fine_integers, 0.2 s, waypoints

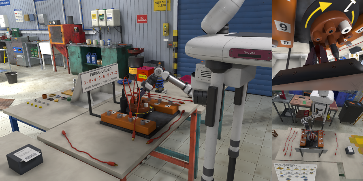R 748 -57 138, 43 44 -79, -72 69 0, 16. Base. Camera -256 992 662, 67 -68 -31, -72 -69 -4
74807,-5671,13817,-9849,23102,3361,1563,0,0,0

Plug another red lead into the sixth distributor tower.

74718,-5706,13817,-9929,23220,3331,2763,-16,35,-1
